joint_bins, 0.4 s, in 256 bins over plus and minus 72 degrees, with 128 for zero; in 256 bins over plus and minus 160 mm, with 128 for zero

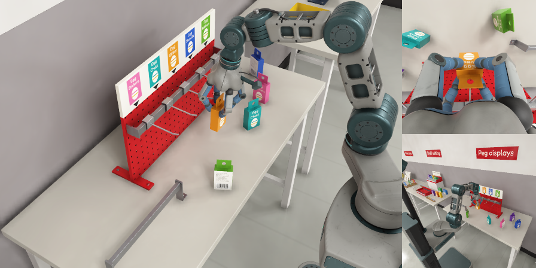R joints 54 -58 18 95 -3 58 -37, 588 -94 208, 14 3 -99, 72 69 13, 40, tips 0 -29 156, 30 0 156, 0 29 157, -30 0 156. Torso joints 579. Base. Camera 95 866 1073, 37 -64 -67, -87 -50 0

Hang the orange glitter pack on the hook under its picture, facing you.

127 130 130 125 128 129 128 39 128 128 128 128 128 128 128 128 127 128 128 128 128 128 128 128
